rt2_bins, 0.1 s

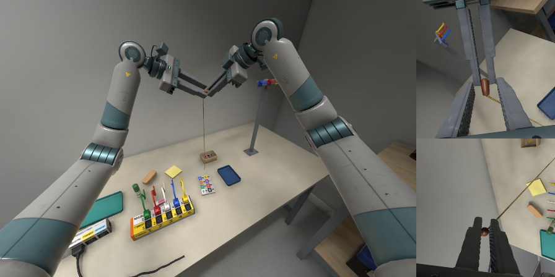R 727 -11 495, 44 57 -69, -84 -1 -55, 13. L 723 19 499, 32 -82 -48, -84 -1 -54, 36. Base. Head 0 33. Camera 146 0 645, 84 0 -55, 0 -100 0

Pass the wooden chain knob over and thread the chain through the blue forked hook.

0 130 122 129 122 126 132 235 128 138 128 128 128 130 136 128 128 128 128 128
